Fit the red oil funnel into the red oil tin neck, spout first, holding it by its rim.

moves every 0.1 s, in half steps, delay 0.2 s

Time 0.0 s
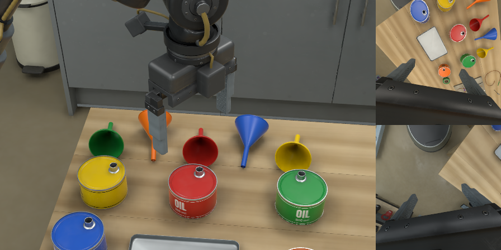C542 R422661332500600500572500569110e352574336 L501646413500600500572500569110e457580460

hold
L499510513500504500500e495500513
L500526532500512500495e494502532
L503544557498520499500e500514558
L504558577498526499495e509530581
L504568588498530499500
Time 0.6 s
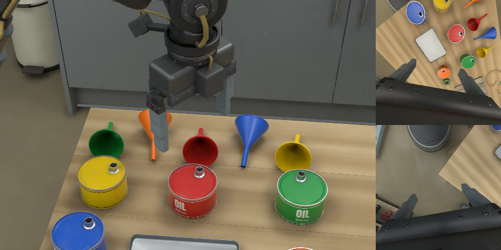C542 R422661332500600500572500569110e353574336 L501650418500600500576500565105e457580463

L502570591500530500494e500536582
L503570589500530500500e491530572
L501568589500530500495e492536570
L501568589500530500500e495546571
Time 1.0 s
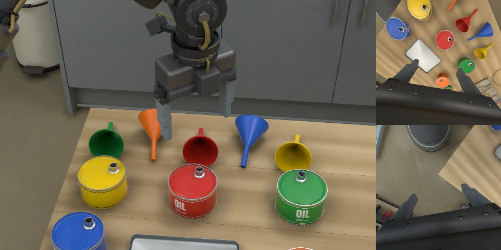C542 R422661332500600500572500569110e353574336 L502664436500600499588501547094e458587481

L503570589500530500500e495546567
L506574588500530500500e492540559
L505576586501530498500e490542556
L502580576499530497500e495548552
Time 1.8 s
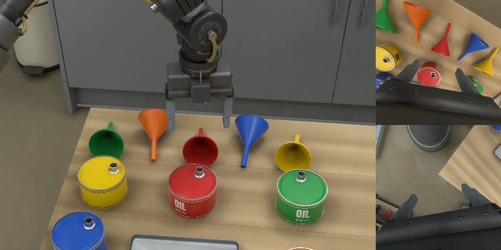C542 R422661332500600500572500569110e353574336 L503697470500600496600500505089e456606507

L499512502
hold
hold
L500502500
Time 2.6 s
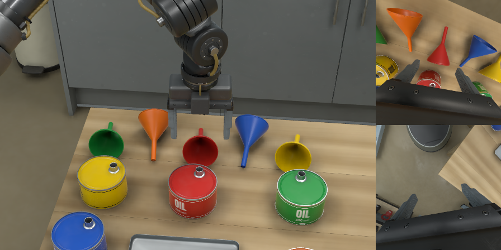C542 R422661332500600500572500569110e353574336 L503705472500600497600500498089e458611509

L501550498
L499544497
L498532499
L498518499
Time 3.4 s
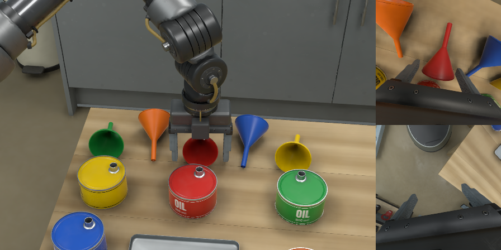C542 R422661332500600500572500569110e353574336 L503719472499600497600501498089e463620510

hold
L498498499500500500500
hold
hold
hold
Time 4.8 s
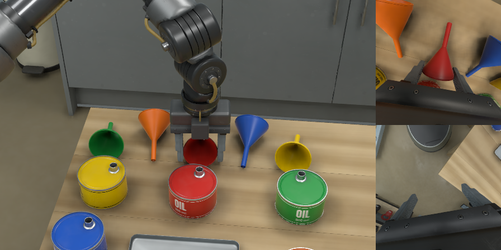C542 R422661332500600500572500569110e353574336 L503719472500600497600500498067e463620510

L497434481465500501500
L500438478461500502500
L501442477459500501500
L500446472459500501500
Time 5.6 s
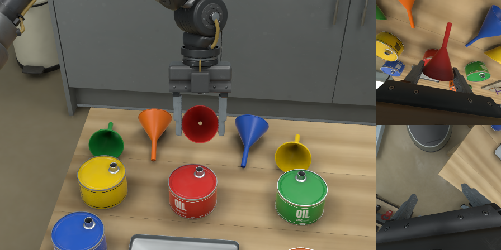C542 R422661332500600500572500569110e353574336 L503694463499589454600500498067e446617521

L499462470459500501500
L499466470459500501500
L498470471461500502500
L498474471461500502500
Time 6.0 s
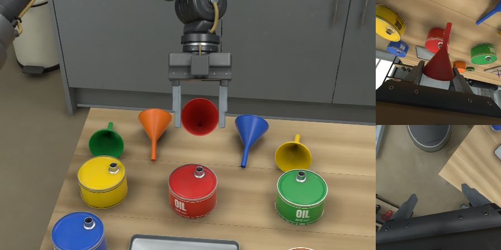C542 R422661332500600500572500569110e353574336 L503685457499572430600500498067e440626528

L500478474459500501500
L499484476459500501500
L499490480461500500500
L498496484470500501500
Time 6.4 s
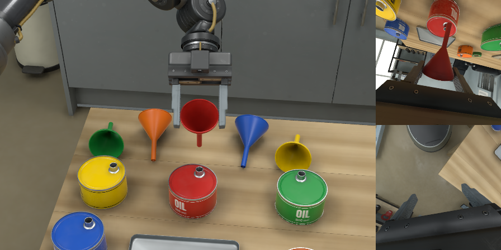C542 R422661332500600500572500569110e353574336 L503679451498548413600501498067e438638532

L499500487478500500500
L499502491489500500500
hold
L500500500
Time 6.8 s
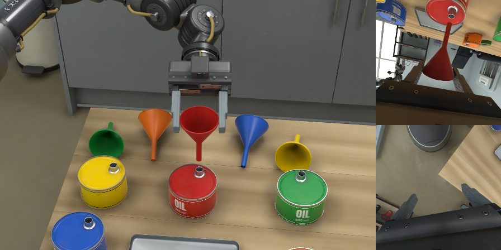C542 R422661332500600500572500569110e353574336 L503678448498528404600501498067e436650534

L499500502500500500500
hold
hold
hold
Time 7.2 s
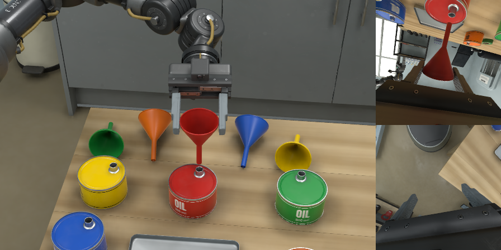C542 R422661332500600500572500569110e353574336 L503679447498526403600500498067e436651534

L501508498
L499514497
L499516497
L501514498
L500514500
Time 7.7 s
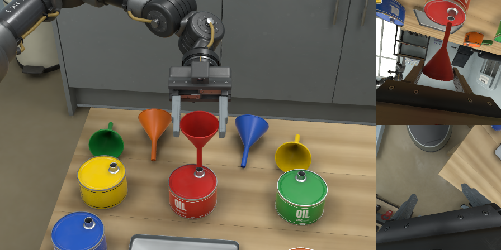C542 R422661332500600500572500569110e353574336 L503681447498526403600500498067e437652534

L498516499
L498518499
L500522500
L500526500
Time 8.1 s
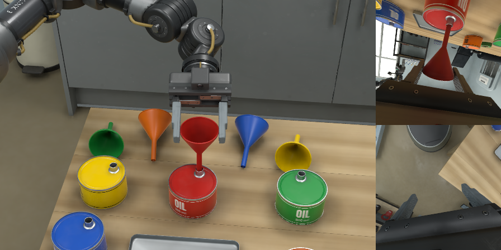C542 R422661332500600500572500569110e353574336 L503684447498526403600500498067e437652534

L500530500
L500530500
L498528499
L498522499
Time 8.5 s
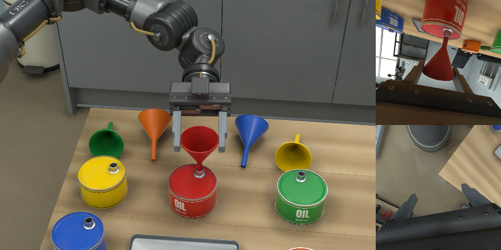C542 R422661332500600500572500569110e353574336 L503690447498526403600500498067e438653534

L500516500
L500512500
L500508500
hold
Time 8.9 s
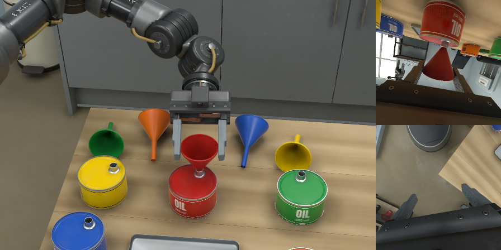C542 R422661332500600500572500569110e353574336 L503694447498526403600500498067e439654533

L500504500500500500500
hold
hold
L500504500500500500521
hold
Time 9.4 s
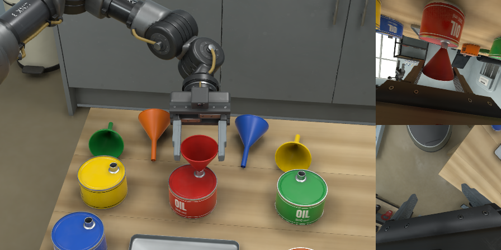C542 R422661332500600500572500569110e353574336 L503694447498525403600500498067e439655533

hold
hold
hold
hold
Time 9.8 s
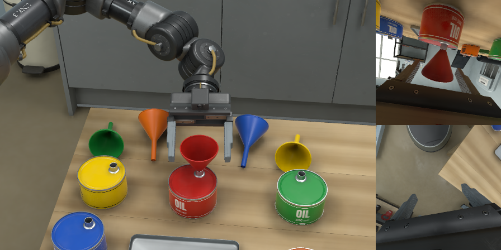C542 R422661332500600500572500569110e353574336 L503695447498525403600500498088e439655533

L499492508
L501482524
L500464539
L500446549
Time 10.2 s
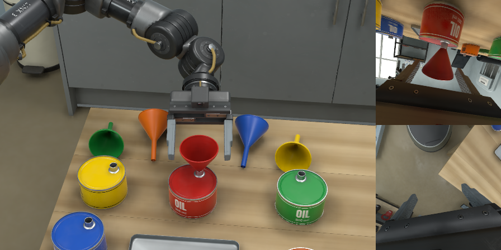C542 R422661332500600500572500569110e353574336 L503694448498525403600500498088e439655533

L499432551
L501424546
L501432535
L499452523
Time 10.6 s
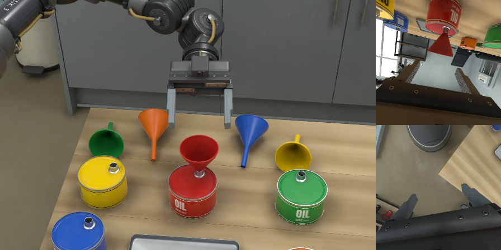C542 R422661332500600500572500569110e353574336 L503684457498526403600500498088e434650535

L500472511
L500488504
hold
hold
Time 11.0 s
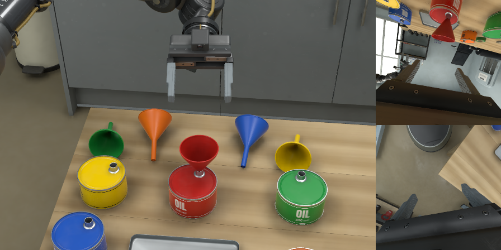C542 R422661332500600500572500569110e353574336 L503673463498526403600500498088e431646536

hold
hold
hold
hold
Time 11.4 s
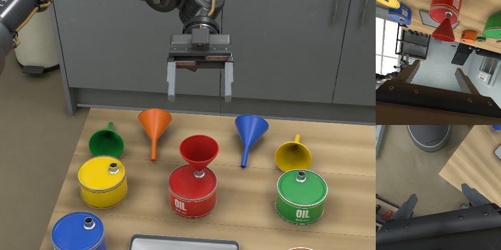C542 R422661332500600500572500569110e353574336 L503673463498525403600500498088e431646536

hold
hold
hold
hold
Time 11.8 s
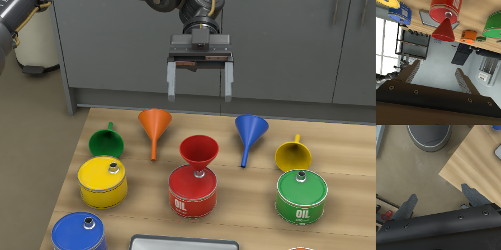C542 R422661332500600500572500569110e353574336 L503673463498525403600500498088e431646536

done
